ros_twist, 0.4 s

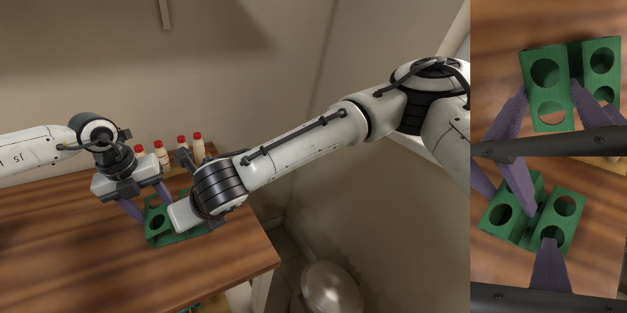R 473 -34 924, 50 13 -86, 27 -96 1, 0. L 524 56 905, 0 -21 -98, 2 -98 21, 64. Base. Camera 150 -26 1352, 75 -24 -62, -31 -95 0

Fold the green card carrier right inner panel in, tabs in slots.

right_twist: {linear: {x: 0.000, y: 0.000, z: 0.000}, angular: {x: 0.00, y: 0.00, z: 0.00}}
right_gripper: {position: 0.000}
left_twist: {linear: {x: 0.003, y: -0.020, z: -0.019}, angular: {x: 0.49, y: 0.01, z: 0.00}}
left_gripper: {position: 0.063}
cmd_vel: {linear: {x: 0.000, y: 0.000}, angular: {z: 0.000}}
